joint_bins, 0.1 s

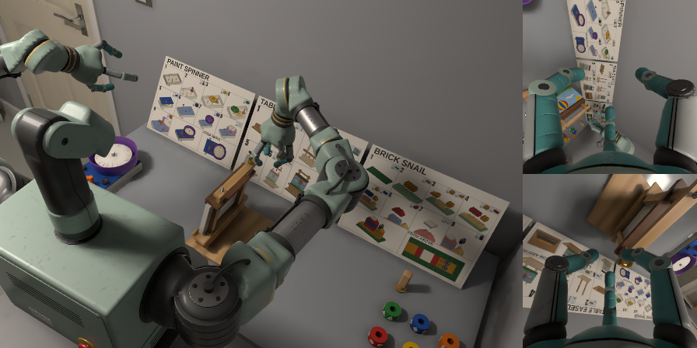R joints 89 18 -81 71 -122 108 106, 595 -53 325, 1 18 -98, -4 98 18, 38, tips 0 -27 147, 23 14 147, -23 14 147. L joints 120 82 -97 129 -129 73 60, 507 360 502, 81 -14 -57, 56 51 66, 82, tips 0 49 147, 42 -24 147, -42 -24 147. Torso joints 499. Camera -224 -400 1129, 65 29 -70, 46 -88 7

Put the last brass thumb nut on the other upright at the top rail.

128 133 125 132 130 126 109 68 128 128 128 128 128 128 128 128 128 128 128 128 128 128 128 128 147 128 128 128 128 128 128 128 128 128 128
